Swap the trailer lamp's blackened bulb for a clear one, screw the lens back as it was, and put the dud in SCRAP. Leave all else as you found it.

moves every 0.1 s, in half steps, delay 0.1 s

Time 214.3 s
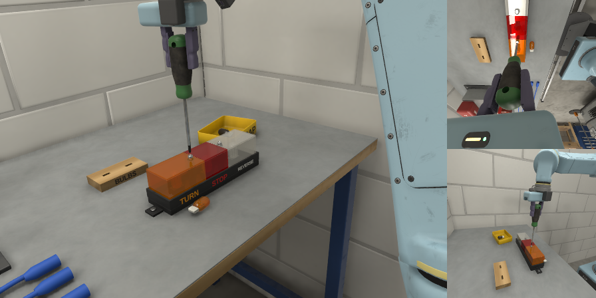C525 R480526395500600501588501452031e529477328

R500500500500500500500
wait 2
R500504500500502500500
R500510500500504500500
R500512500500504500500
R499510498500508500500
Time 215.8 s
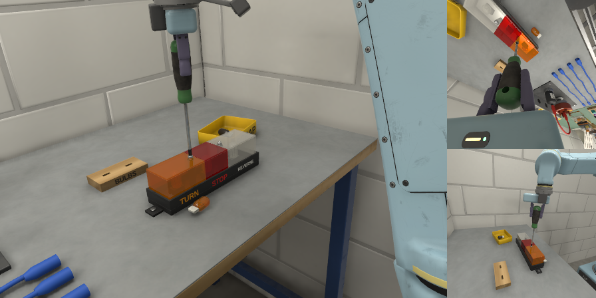C525 R478528392500600501515501401031e525476325

R486506503500602500500
R487506507500604500500
R488506508500604500500
R489506510500604500500
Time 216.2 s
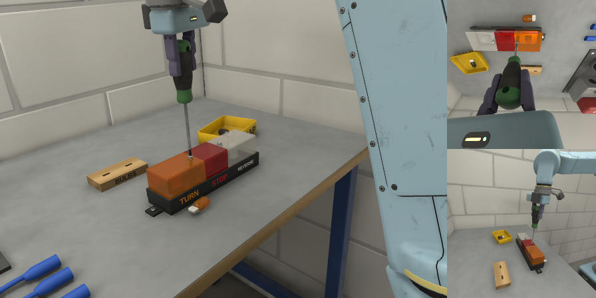C525 R475528392501600500442500418031e522477325

R491506512500604500500
R495506515500606500500
R497506516500606500500
R499506515498608501500
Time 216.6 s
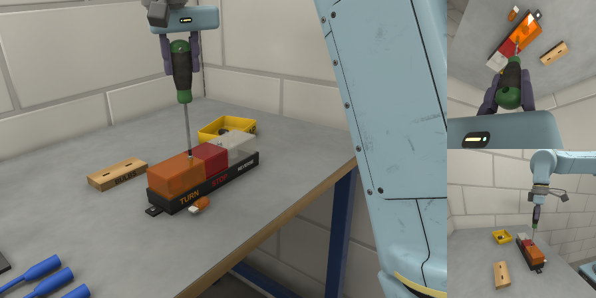C525 R473528395500600500401500483031e518478326

R502506516500608500500
R505506515500610500500e492506507
R509506514498612501500e494504506
R511506513498612501500
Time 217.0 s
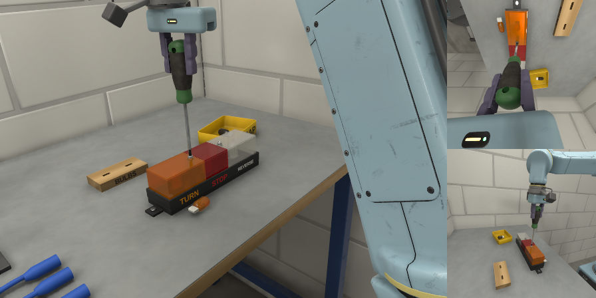C525 R473528398500600500419500559031e515479327

R512508509499612498500
R513508506499612498500
R514508504498608501500
R513508502498604501500
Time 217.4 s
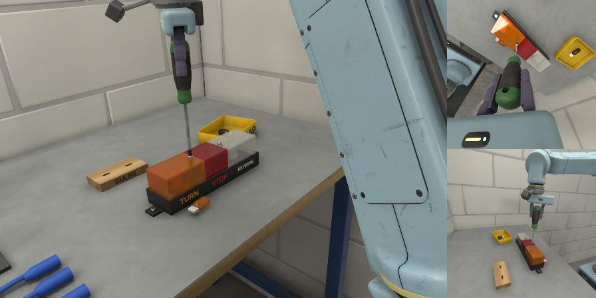C525 R475528400499600500489500599031e513479326

R512508498498588501500
R508506497499564498500
R504498499499536498500
R500488500500510500500
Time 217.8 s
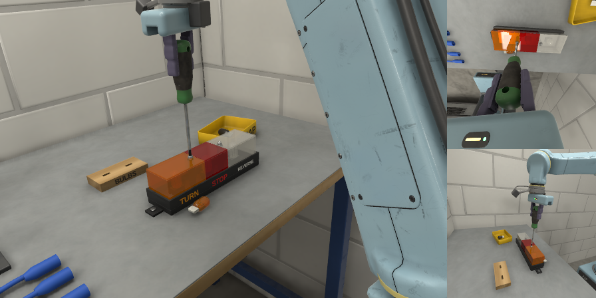C525 R478528400499600501550500586031e512479324

R498486501500478500500
R494492500500450500500
R490500501499424498500
R487500500499406498500
